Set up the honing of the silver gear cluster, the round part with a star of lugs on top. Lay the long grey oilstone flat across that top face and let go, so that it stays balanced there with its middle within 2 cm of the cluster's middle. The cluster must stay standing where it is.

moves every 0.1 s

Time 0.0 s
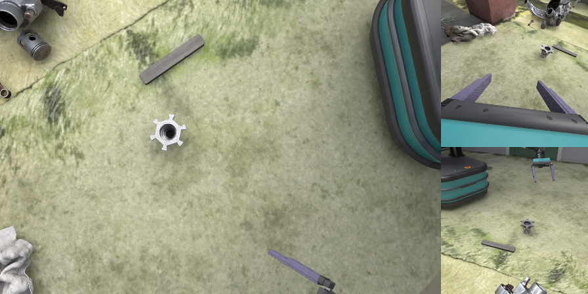C585 R520690195433567532544502590128e579634193

R500500500500500500460
R499500504500499500460
R497501510500497501460
R493503521500494502500
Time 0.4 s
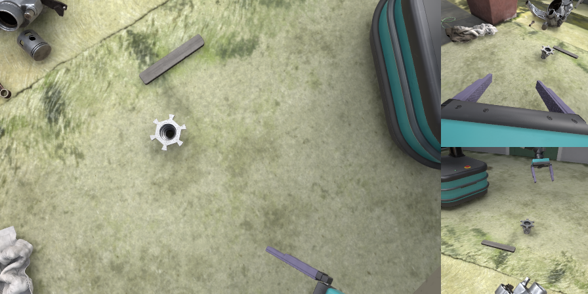C585 R519690198431566529542503591113e579634195

R489504533500490503460
R486505543501488503468
R485506548501487503500
R484507550501487502500
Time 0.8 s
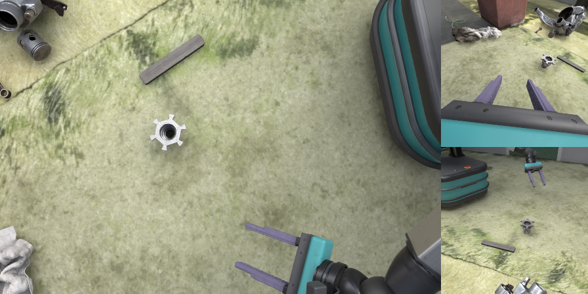C585 R513693216424563517525503597070e580637218

R484507551502487502500
R484507551502488502500
R484507551502488502500
R484508552502489501500
